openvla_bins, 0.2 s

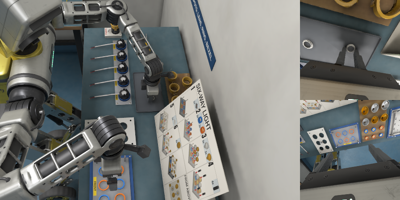R -106 188 794, -7 56 83, 11 83 -55, 110. L -1 -14 1293, -7 55 83, 10 83 -55, 25. Base. Camera 1081, 7 -56 -83

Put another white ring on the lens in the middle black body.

128 128 128 128 128 128 255 128 128 128 128 128 128 51 128 128 128
